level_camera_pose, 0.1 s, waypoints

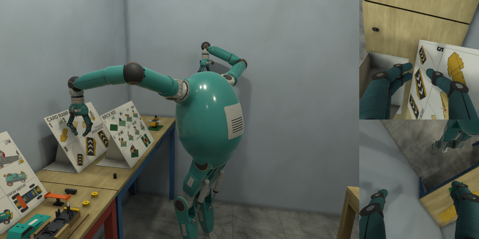R 196 188 2001, -1 100 -1, -65 -1 -76, 126, tips 0 -75 146, 12 74 147, -12 74 147. L -472 382 1172, 0 100 0, -100 0 5, 27, tips 0 23 146, 12 -21 147, -12 -21 147. Base. Camera 568, 0 26 97, 100 -2 0
R549547750499600499435499424126t500500500i500500500m500500500 L382596543500600500400500505027t500500500i500500500m500500500 B500500500

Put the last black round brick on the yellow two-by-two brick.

R549547750500600500435500424126 L385599528500600499400500497026
